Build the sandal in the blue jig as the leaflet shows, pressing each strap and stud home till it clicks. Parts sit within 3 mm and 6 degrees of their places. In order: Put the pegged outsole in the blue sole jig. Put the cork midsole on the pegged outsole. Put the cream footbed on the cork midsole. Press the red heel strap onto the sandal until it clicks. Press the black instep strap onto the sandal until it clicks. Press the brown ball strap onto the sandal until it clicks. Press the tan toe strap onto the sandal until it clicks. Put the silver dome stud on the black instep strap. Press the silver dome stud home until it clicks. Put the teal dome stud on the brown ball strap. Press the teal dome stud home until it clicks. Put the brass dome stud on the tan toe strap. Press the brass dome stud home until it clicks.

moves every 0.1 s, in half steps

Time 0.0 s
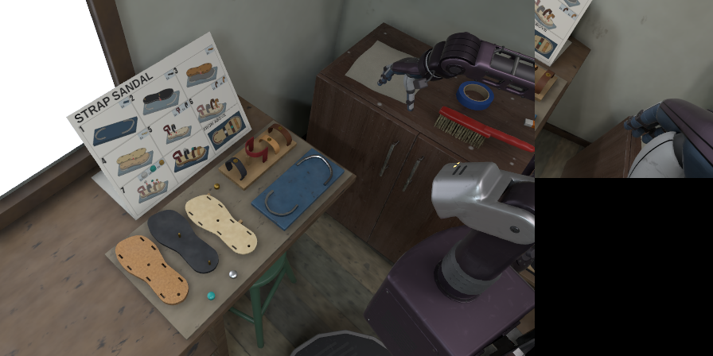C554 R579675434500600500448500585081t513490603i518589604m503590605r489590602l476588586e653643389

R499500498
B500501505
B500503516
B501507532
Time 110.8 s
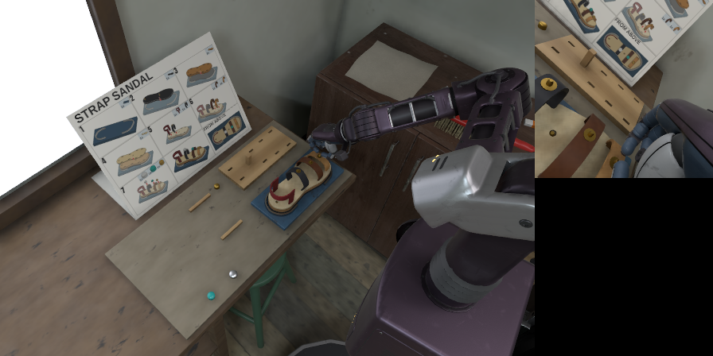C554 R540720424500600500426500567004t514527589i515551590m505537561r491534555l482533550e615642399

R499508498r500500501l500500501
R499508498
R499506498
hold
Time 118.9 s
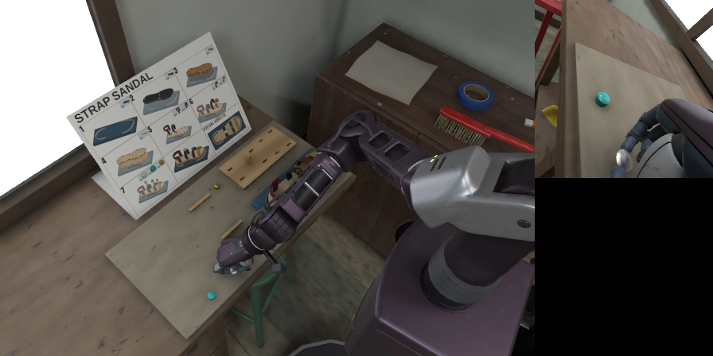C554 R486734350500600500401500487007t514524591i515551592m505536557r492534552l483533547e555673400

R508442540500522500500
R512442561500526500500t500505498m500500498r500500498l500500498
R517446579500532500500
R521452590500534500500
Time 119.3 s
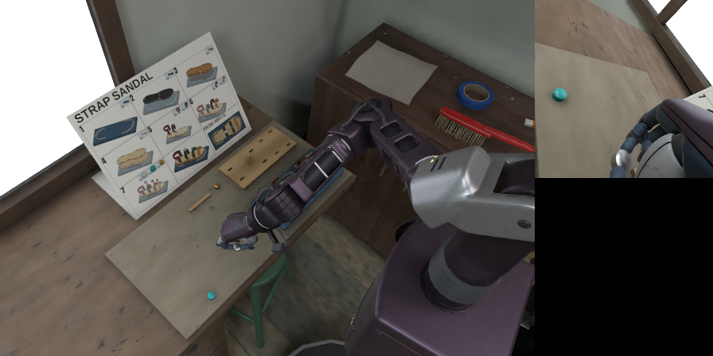C554 R489723361500600499400500505007t514524591i515551592m505536555r492534549l482533544e562667405

R526460594502534499500i501495497m500501498r500501498l500501499
R534466595502534499500
R541472595500532500500
R550476591500532500500e576458509
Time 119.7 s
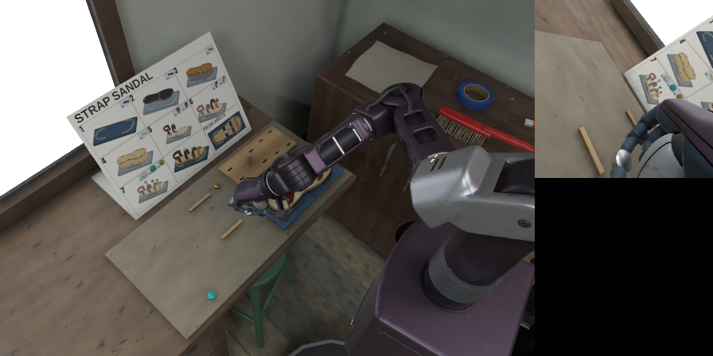C554 R495716380500600500404500528007t514524591i515551592m505537553r492535548l482534543e576660408

R559478586500534500500r499501499l500501499
R568478578502534499500
R575480574502534499500
R575482564502532499500
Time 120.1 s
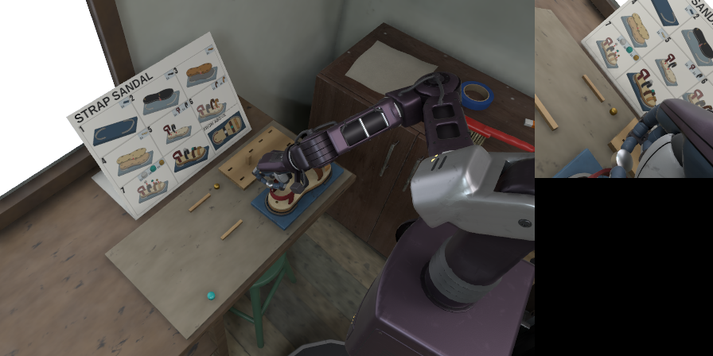C554 R508712396500600500413500549007t514524591i515551592m505537553r491535547l482535542e591652407

R572486554500528500500
R562494542500524500500
R552502534500520500500
R537508522502514499500
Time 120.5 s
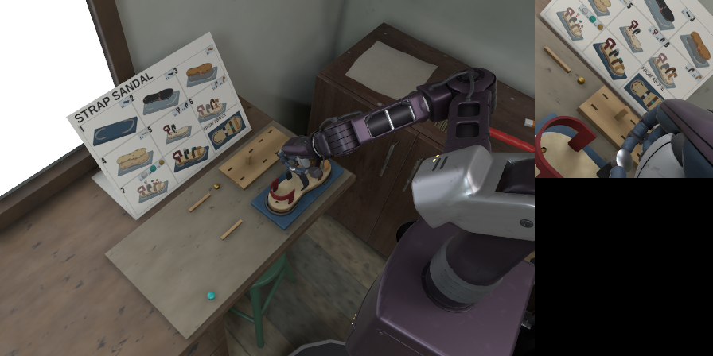C554 R520710405499600500422499562007t514524591i515551592m505537553r491535547l482535542e604647404

R522512512501510497500
R510512505
R503508501500504500500
hold
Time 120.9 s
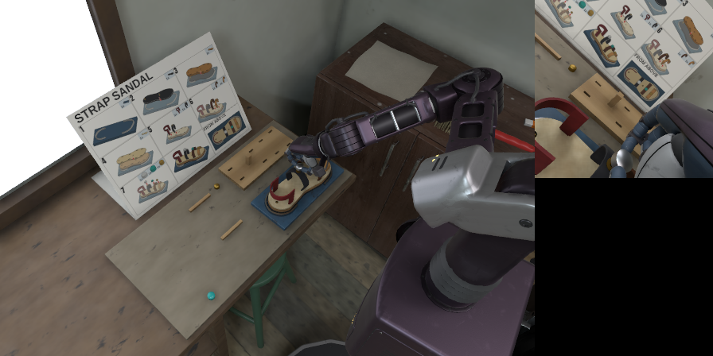C554 R525713407500600500426500567007t514524591i515551592m505537553r491535547l482535542e606646403

R499500498
hold
hold
R497502499
R496508500
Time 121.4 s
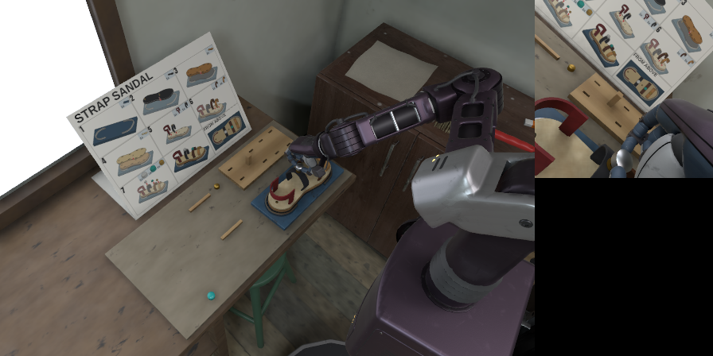C554 R525713408499600500426500567007t514524591i515551592m505537553r491535547l482535542e605646403

R497512499
R499512498
R498512497
R498512497
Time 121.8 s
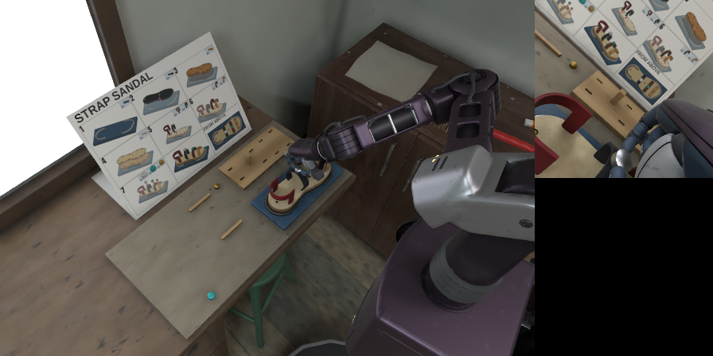C554 R524715408499600500426500567007t514524591i515551591m505537553r491535547l482535542e605647403

R499512498
R499498498
hold
hold
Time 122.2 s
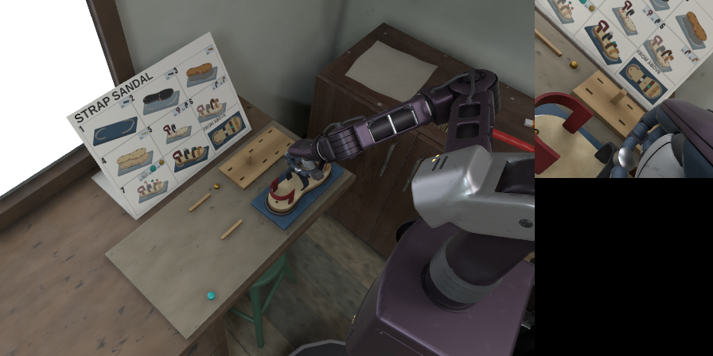C554 R524716408500600500426500567007t514525590i515551591m505537553r491535547l482535542e604647404

hold
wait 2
Rt500503499i501497499
R500500500t500501500i500499500
Rt500499500i500501500
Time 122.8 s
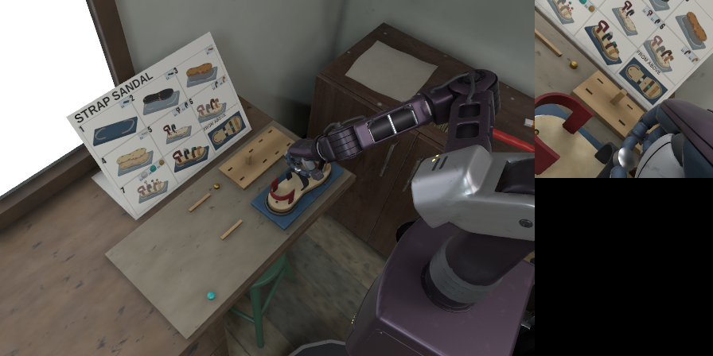C554 R524716408499600500426500567007t514525591i515551591m505537553r491535547l482535542e604647404

Rt499496501i499503500
Rt499496500i499504500
hold
R499498498t501500499i500503500m500499503r500500502l500499503
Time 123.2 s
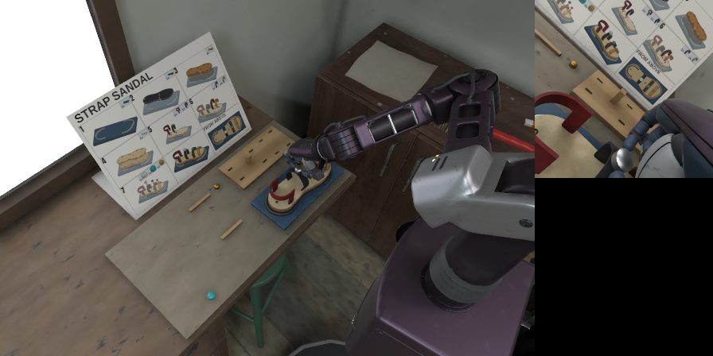C554 R524716408500600500426500567013t513521591i514555591m505537553r491535547l482535542e605647404

Ri500502500m500500505r500499503
Ri500502500m500500505r500499506l501498505
R499492498m500500505l500500503
R499484498m500500504r500500502l500500503
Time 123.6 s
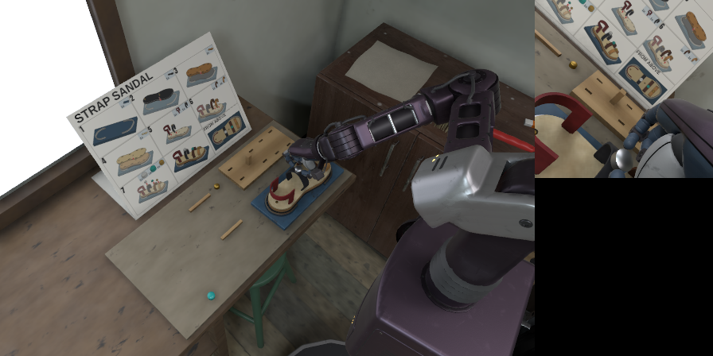C554 R524715408500600500426500567013t514521590i514558591m505537559r491534552l482533547e605647403

R497480499m500500503r500500502
R494482502m500500502
R487488506r500500502l501500501
R485496510
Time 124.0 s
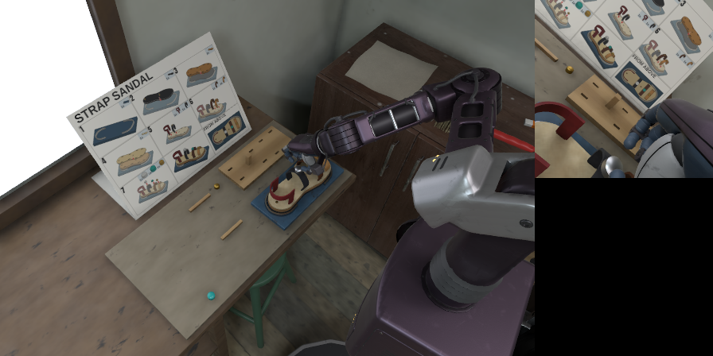C554 R523712408499600500426500567013t514521590i514558591m505537562r491534554l482534549e605646403

R485500510
R490502506l500499501
R495506503r500499501
R497510499
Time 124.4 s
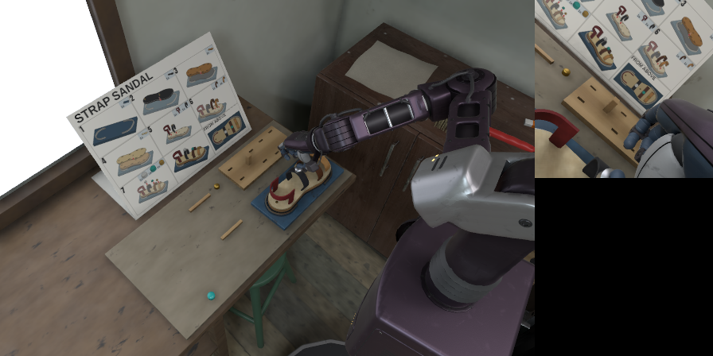C554 R521712410500600500426500567013t514521590i514558591m505537562r491534555l482533550e603647404

R499512498
R499514498
R499518498t500499501
R498520501t500498502
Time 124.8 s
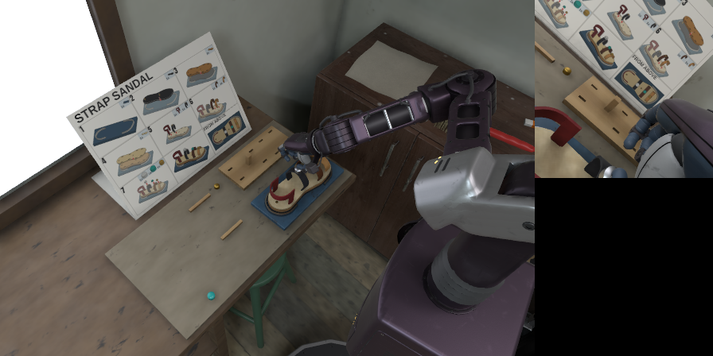C554 R521713410499600500426499567012t514523588i514558591m505537562r492533556l482533550e603648404

R498520501
hold
Rt501497504
hold
Rt501495506i500502500
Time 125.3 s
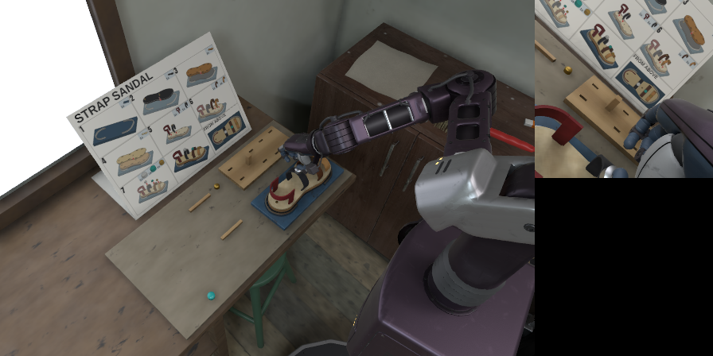C554 R522714410499600500426500567012t514522588i514558591m505537562r492533556l482533550e603648404

R498510501t501494506
R498502501t501493506
R497494499t501493506
R498484497500498500500
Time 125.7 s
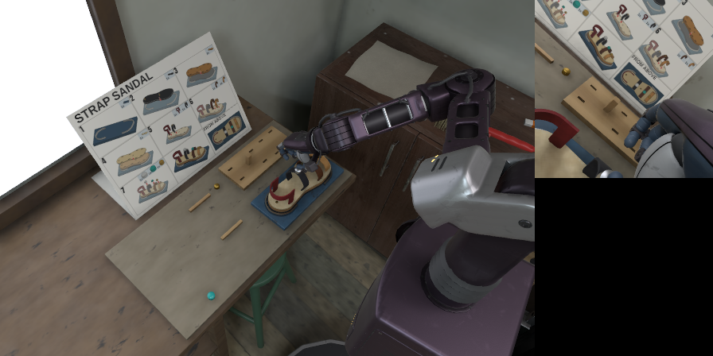C554 R521712410500600499426500567016t514519592i514560591m505537562r492533556l482533550e603648404

R491480482500492500500t500494503
R481484462501484502500t500497500
R467494443503476501500t499503497
R455506429502470499500
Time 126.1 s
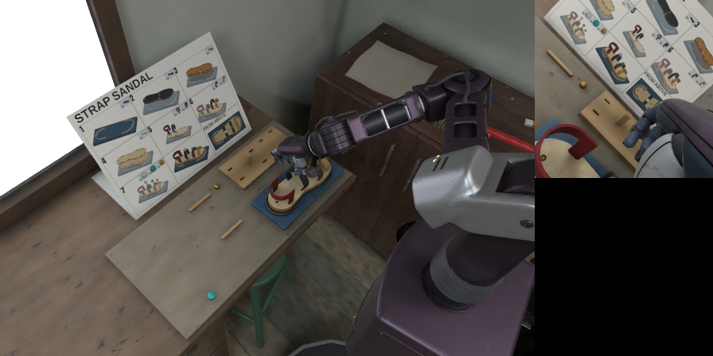C554 R517710403500600500418499558019t514516592i514560591m505537562r492533556l482533550e601648405

R449514419500466500500t500504497
R448520414500464500500
R446522411500462500500t500501499e435530510
R445522409499462498500
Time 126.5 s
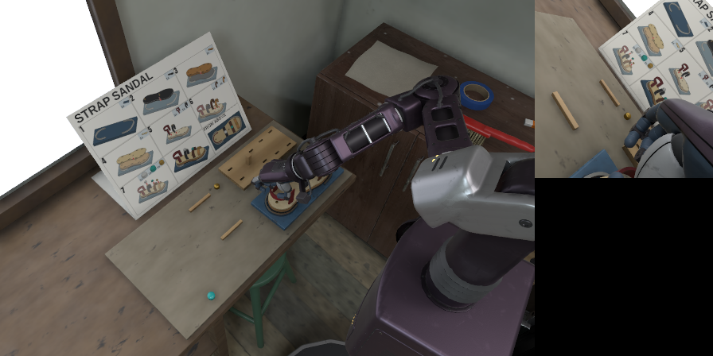C554 R508714388500600500408500539016t514519590i514560591m505537562r492533556l482533550e589655407

R445520412500462500500
R446520411500462500500
R448520410500462500500
R448520410498462501500
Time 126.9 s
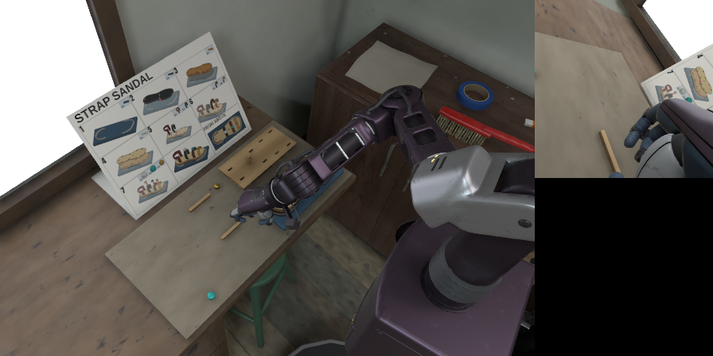C554 R495718369500600501401500511016t514519590i514560591m505537562r492533556l482533550e574662407

R446520411498462501500
R446520411500460500500e416524479
R446522411500462500500e414518476
R446524411500462500500
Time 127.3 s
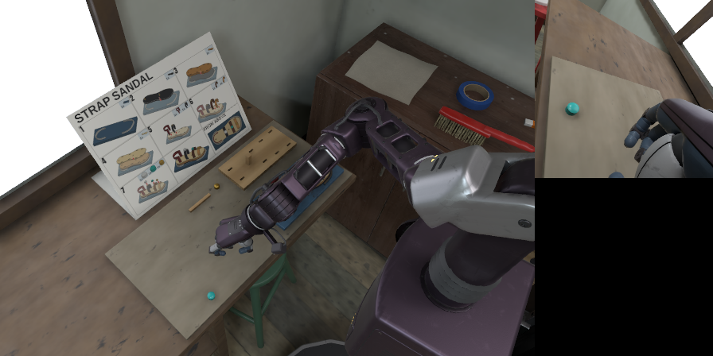C554 R484723352500600500401500484016t514519590i514560591m505537562r492533556l482533550e557667403

R450526416500464500500
R455530424500466500500
R466534439500472500500
R474536455499476503500
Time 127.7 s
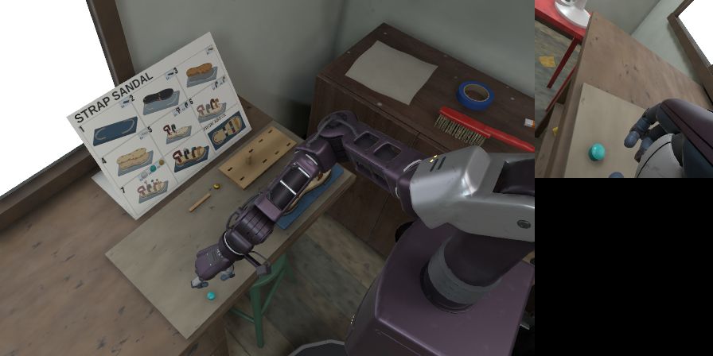C554 R476729339501600501407501463016t514519590i514560591m505537562r492533556l482533550e543671397

R484532470499482503500
R491528482500486500500
R496518490500492500500
hold
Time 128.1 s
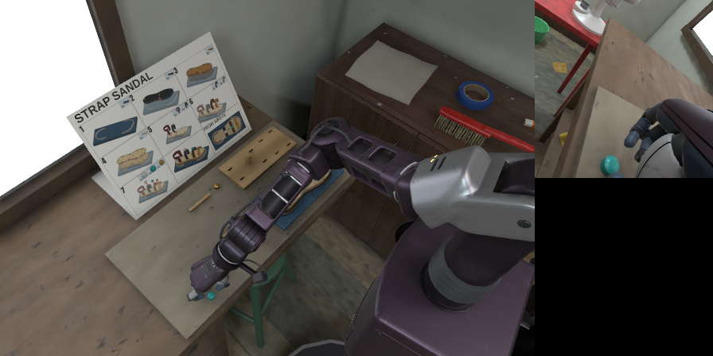C554 R474734336500600500411500455016t514519590i514560591m505537562r492533556l482533550e539673394

hold
hold
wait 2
R501502497
hold
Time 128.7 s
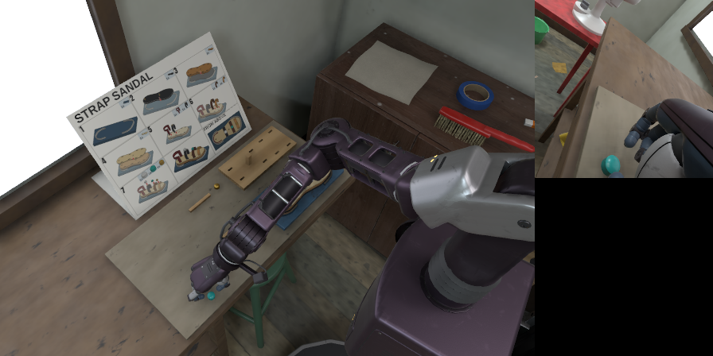C554 R474734336500600500411500455016t514519590i514560591m505537562r492533556l482533550e540673394

hold
hold
R501512497
R501524497
R501526497
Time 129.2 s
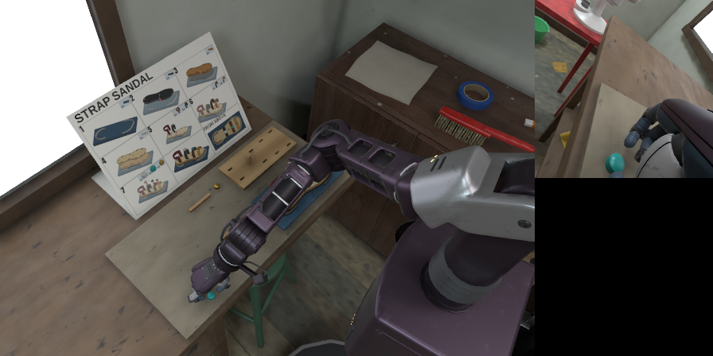C554 R474735336500600500411500455016t514519590i514560591m505537562r492533556l482533550e540675393

R501518497
R501510497
hold
hold
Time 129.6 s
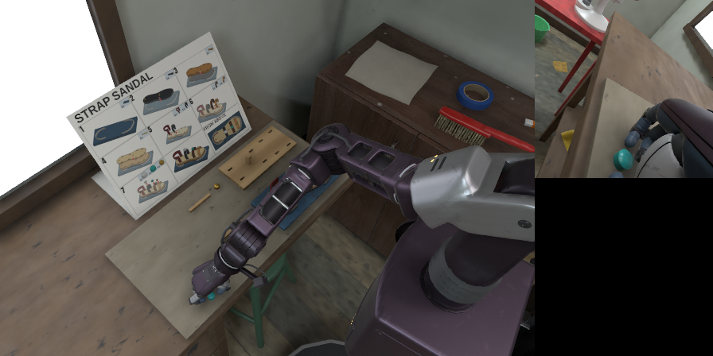C554 R474739335500600500411500455016t514519590i514560591m505537562r492533556l482533550e540676392

Rt500504500i500496500
hold
Rt500504500i500496501
Ri500496501
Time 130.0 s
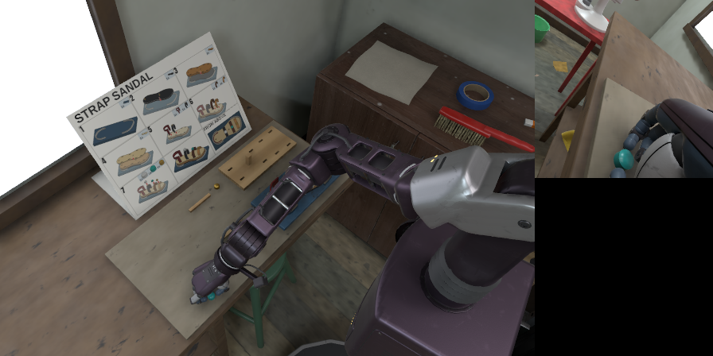C554 R474739335500600500411500455011t514523590i514556591m505537562r492533556l482533550e540676392

Rt500502500i500496501
Rt501502500i501496500
Rt501503500i501495500
Ri500497500
Rt500500499i500499499r500500499
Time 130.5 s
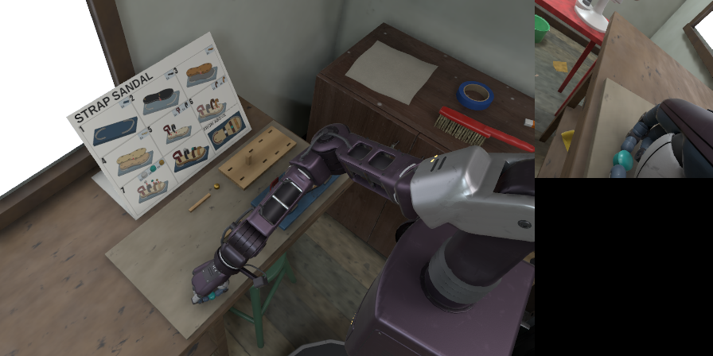C554 R474739335500600500411500455006t515525591i515551591m505537562r492533556l482533550e540676392

Rt500503498i500497498m500500498r500500498l501500498
R500500500m500500497r500500497
R499490498t500503499i500497499l501500498
R500478500500502500500t500501500i500498500m500500497r500500498l500500498e496482509
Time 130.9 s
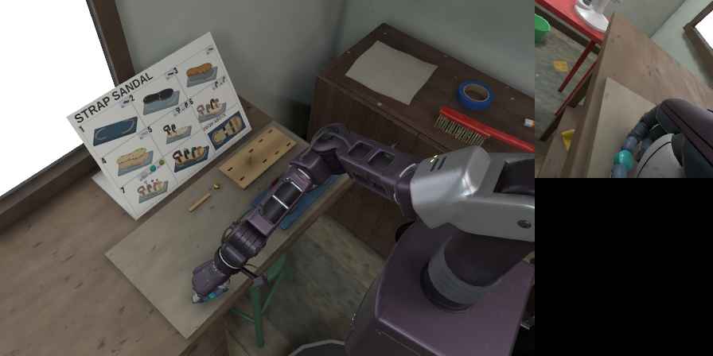C554 R474738336500600500411500455006t515526590i515551591m505537560r492533553l482533548e540676392

R503462508500508500500r500500498
R508452521500516500500m500500498r500501498l500501499
R515446543500522500500t500502499l500501499
R523446563500526500500
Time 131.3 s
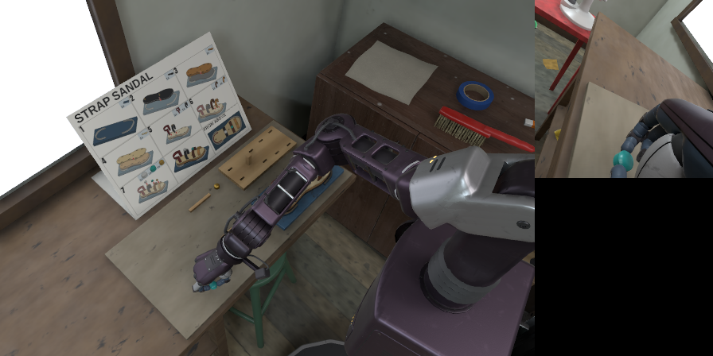C554 R476730340500600500407500464006t515525590i515551591m505537557r492534551l482533546e543672396

R529452583500532500500
R536458595500534500500t500503499i500497499
R541464602502536499500i501496499m500500499r500501499l500500499
R544468604502536499500t500504499e584462532
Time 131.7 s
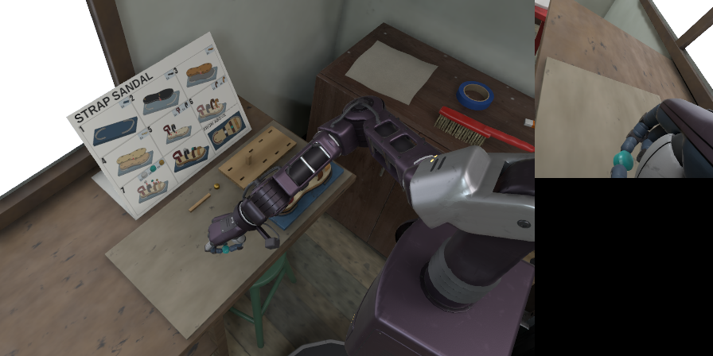C554 R482722356500600500402500482006t514526590i515551591m506537557r492534551l482534546e558666404

R549474601502534499500i501495498m500500498r500501498l500501498e585460527
R553474599500534500500i500496498
R558474596500536500500t500502500i500498499
R562474595500536500500m500500501r500500501l501500501
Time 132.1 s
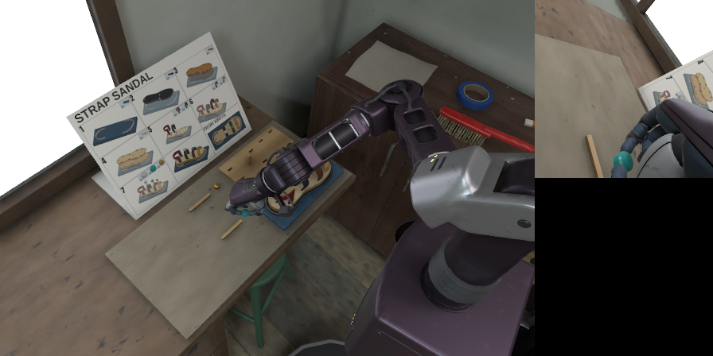C554 R492717376500600500400500507005t514526590i515550592m506537555r492535549l482535544e575658408

R568474589499534498500
R573476586501534497500
R577474581502536499500
R581476579502536499500
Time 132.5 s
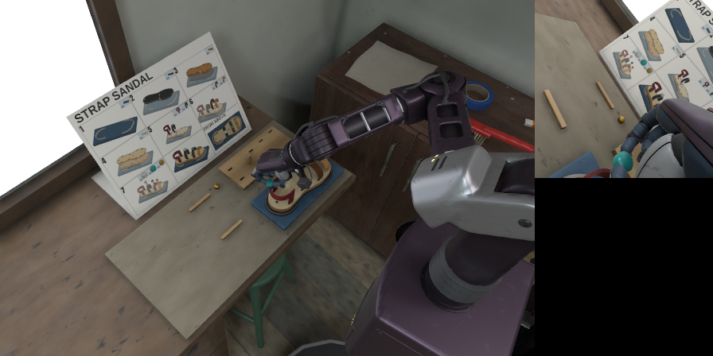C554 R508711396500600500406500534006t514525591i515551592m506537556r492535550l482534545e594651407

R584480577500536500500
R586490573500534500500
R581502565500532500500
R571514552502528499500
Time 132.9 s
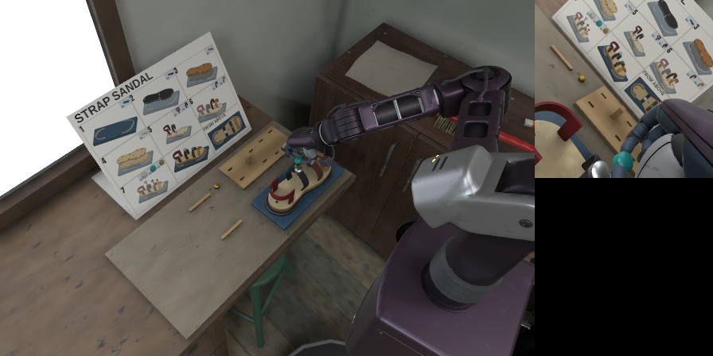C554 R525709411500600500416500555006t514525591i515551592m506537556r492535550l482534545e609643402

R552526538502522499500
R535536525502518499500
R517534513500514500500
R506526506500510500500
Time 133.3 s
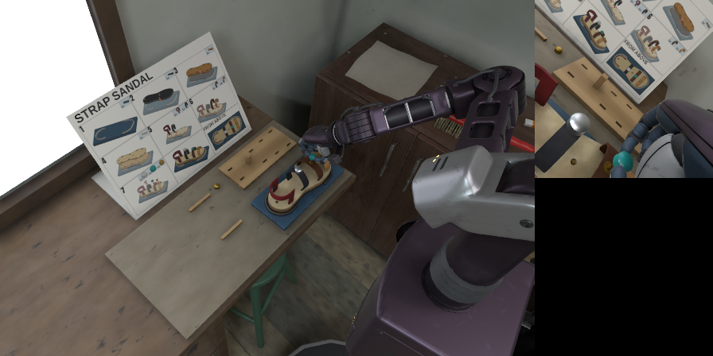C554 R533714416500600500424500564006t514525591i515551592m506537556r492535550l482534545e613642400

R500514500
R498506497
hold
hold
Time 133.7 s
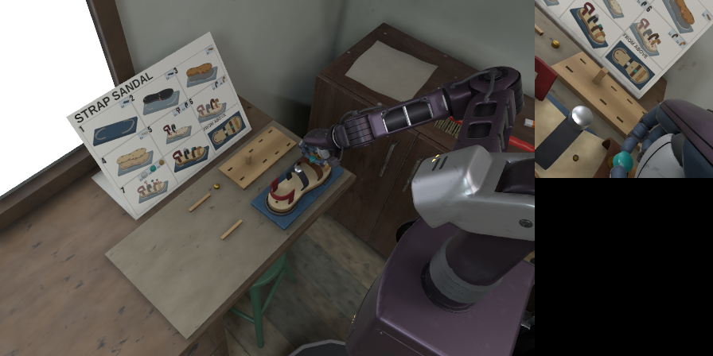C554 R534717417500600500426500567006t514525591i515551592m506537556r492535550l482534545e612643400

hold
R497500499
R496502500
R496504500
R494504499
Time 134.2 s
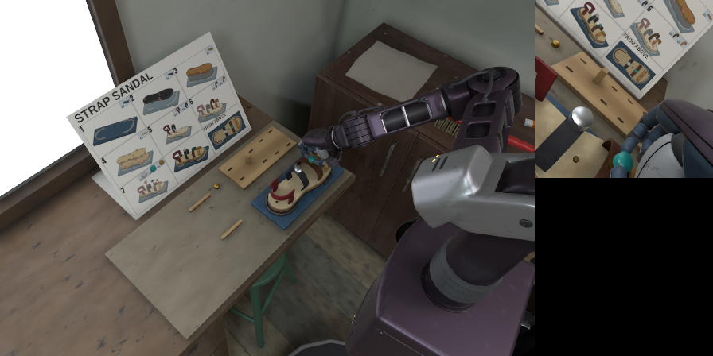C554 R533717417500600500426500567006t514525591i515551592m506537556r492535550l482534545e612643400

R496506498
R497508499
R499510498
R499512498
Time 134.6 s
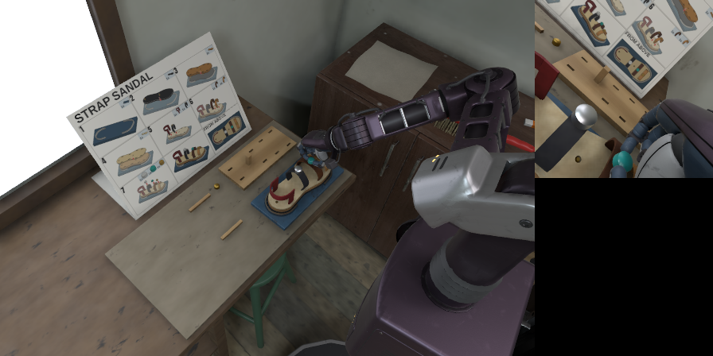C554 R533719417500600500426500567006t514525591i515551592m506537556r492535550l482534545e611644401

R499512498
R499512498
R499500498
Rt501503499m500500501l500499501
